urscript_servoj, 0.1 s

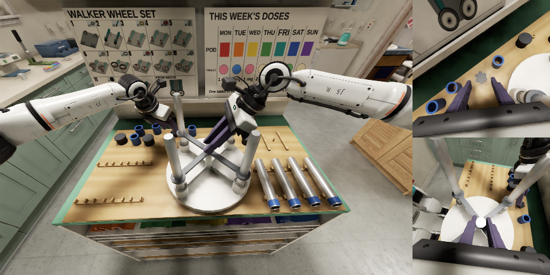R joints 92 39 -88 99 -70 63 -35, 470 -27 152, 0 56 -83, 100 1 0, 28. L joints 85 30 -89 73 -100 63 15, 653 129 74, 36 -21 -91, -50 -86 0, 58. Torso joints 381. Base. Head -3 44. Camera 152 -4 494, 72 -3 -69, -5 -100 0
servoj([1.5971, 0.6813, -1.5403, 1.7254, -1.2205, 1.1069, -0.6046]) # right
rq_move(199) # right
servoj([1.4888, 0.5173, -1.5539, 1.2804, -1.7430, 1.1046, 0.2653]) # left
rq_move(140) # left
set_torso([0.381])
set_base([0.000, 0.000, 0.0000])
set_head([-0.0485, 0.7659])

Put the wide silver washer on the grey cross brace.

servoj([1.5919, 0.6818, -1.5427, 1.7265, -1.2248, 1.1017, -0.6058]) # right
rq_move(219) # right
set_head([-0.0499, 0.7632])
